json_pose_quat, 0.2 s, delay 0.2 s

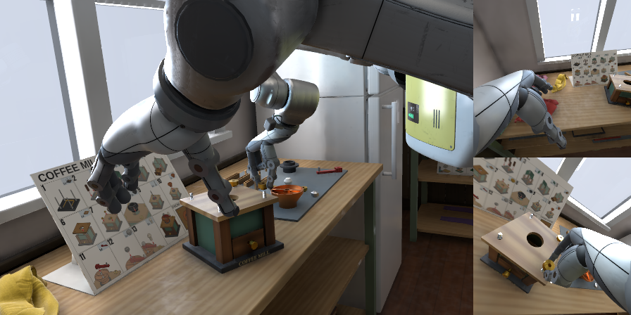R 456 -143 178, 1 0 -100, 64 -77 0, 10, tips 15 32 134, 17 67 135, 7 48 68, -11 46 60. L 582 419 342, -9 -50 -86, -94 33 -10, 104, tips 9 10 133, 25 -112 135, 6 -113 135, -11 -113 131. Base. Camera 514 845 473, 0 -97 -23, -100 2 -8
{"right": {"position": [0.456, -0.143, 0.178], "rotation": [0.001, 0.940, 0.342, 0.003], "gripper": 0.010, "thumb": [0.015, 0.032, 0.134], "index": [0.017, 0.067, 0.135], "middle": [0.007, 0.048, 0.068], "ring": [-0.011, 0.046, 0.060]}, "left": {"position": [0.582, 0.419, 0.342], "rotation": [0.187, 0.545, -0.795, 0.189], "gripper": 0.104, "thumb": [0.009, 0.010, 0.133], "index": [0.025, -0.112, 0.135], "middle": [0.006, -0.113, 0.135], "ring": [-0.011, -0.113, 0.131]}, "base": [0.000, 0.000, 0.000]}

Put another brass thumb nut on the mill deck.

{"right": {"position": [0.455, -0.145, 0.175], "rotation": [0.002, 0.940, 0.342, 0.008], "gripper": 0.000, "thumb": [0.017, 0.045, 0.130], "index": [0.018, 0.055, 0.131]}}
